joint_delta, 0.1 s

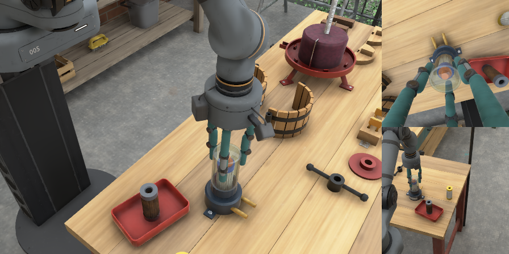R joints -8 0 46 97 -11 42 153, 610 74 891, 0 0 -100, 40 -92 0, 55. Torso joints 804. Base. Camera 863 -373 1465, -45 58 -68, 79 61 0

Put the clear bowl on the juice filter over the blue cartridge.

R498503501500501499516491 B500500500
